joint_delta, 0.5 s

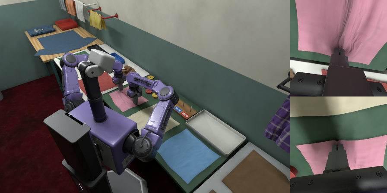R joints 114 -2 73 81 -35 -93 32, 439 107 24, 0 0 -100, -95 30 0, 2. L joints 149 38 19 102 -28 -75 -61, 500 306 22, -1 0 -100, -96 29 0, 2. Torso joints 543. Base. Camera -315 -551 887, 62 47 -63, 58 -81 -3

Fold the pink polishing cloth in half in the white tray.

R546502526476568438508499 L550489507475567420507498 B500500500
